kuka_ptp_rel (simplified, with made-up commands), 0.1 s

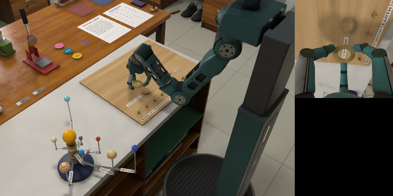R joints -24 21 122 -32 -112 -151, 453 109 103, 0 -1 -100, -90 43 0, 51, tips 0 -33 152, 30 17 152, -30 17 152. Torso joints 595. Base. Camera -352 1035 1167, 45 -57 -69, -77 -64 2

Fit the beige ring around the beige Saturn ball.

PTP_REL {A1 -3.12, A2 2.03, A3 -1.22, A4 -0.39, A5 -0.47, A6 -0.54}
GRIP(36.1)
